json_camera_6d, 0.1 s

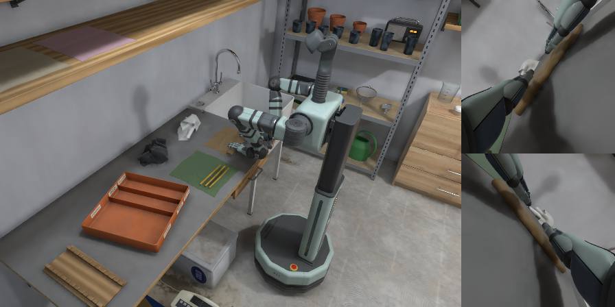R 123 -56 2009, -43 60 67, -83 -56 -3, 25, tips 47 87 62, 22 120 81, 4 129 85, -15 121 82. L 53 13 1915, -32 53 79, 64 73 -23, 25, tips 46 -87 63, 23 -120 82, 3 -129 86, -15 -121 82. Base. Camera 2039, 3 -78 -62
{"right": {"position": [0.123, -0.056, 2.009], "rotation": [-0.359, 0.572, -0.737, -0.827, -0.561, -0.032], "gripper": 0.025, "thumb": [0.047, 0.087, 0.062], "index": [0.022, 0.120, 0.081], "middle": [0.004, 0.129, 0.085], "ring": [-0.015, 0.121, 0.082]}, "left": {"position": [0.053, 0.013, 1.915], "rotation": [0.697, -0.432, 0.572, 0.641, 0.732, -0.229], "gripper": 0.025, "thumb": [0.046, -0.087, 0.063], "index": [0.023, -0.120, 0.082], "middle": [0.003, -0.129, 0.086], "ring": [-0.015, -0.121, 0.082]}, "base": [0.000, 0.000, 0.000]}

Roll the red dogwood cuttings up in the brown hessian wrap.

{"right": {"position": [0.122, -0.054, 2.011], "rotation": [-0.359, 0.572, -0.737, -0.828, -0.561, -0.032], "gripper": 0.024, "thumb": [0.047, 0.087, 0.062], "index": [0.022, 0.120, 0.082], "middle": [0.004, 0.129, 0.086], "ring": [-0.015, 0.121, 0.082]}, "left": {"position": [0.052, 0.016, 1.917], "rotation": [0.697, -0.432, 0.572, 0.639, 0.737, -0.222], "gripper": 0.025, "thumb": [0.046, -0.087, 0.063], "index": [0.023, -0.119, 0.082], "middle": [0.003, -0.129, 0.086], "ring": [-0.015, -0.121, 0.082]}, "base": [0.000, 0.000, 0.000]}
